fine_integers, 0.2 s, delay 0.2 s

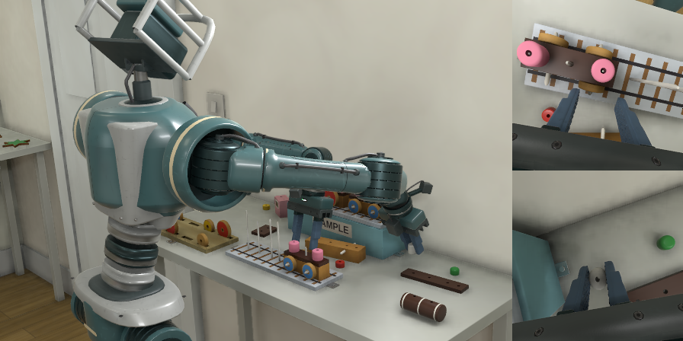R 619 -206 46, 42 1 -91, 0 -100 -1, 21. L 419 -28 64, -26 -3 -96, -11 99 0, 49. Base. Camera -650 -1330 762, 56 78 -29, 80 -60 -6
61867,-20591,4576,-30609,-35,-6775,2125,41857,-2773,6432,1555,-28699,181,4945,0,0,0

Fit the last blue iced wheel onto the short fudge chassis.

54324,-18662,6702,-30884,4792,-6910,2053,42046,6301,7183,7572,-27819,983,4945,-11,-1,1
